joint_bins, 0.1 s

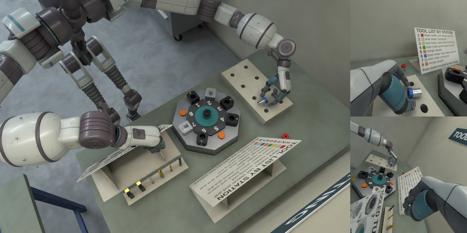R joints 136 55 -102 108 102 -54 1, 715 -157 351, 1 0 -100, 64 77 1, 0, tips 22 51 152, 34 63 154, 8 63 154. L joints 82 51 -52 52 117 -64 -28, 850 460 76, -16 -55 -82, -94 34 -5, 25, tips 22 -26 153, 22 -90 155, 9 -54 92. Torso joints 454. Base. Camera 1031 -276 1164, -37 28 -89, 71 70 -7

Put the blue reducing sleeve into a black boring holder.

128 128 128 128 128 128 128 0 128 128 128 128 128 128 128 128 128 128 128 128 128 128 128 128 52 128 126 128 128 130 128 128 128 128 128 128 128 128
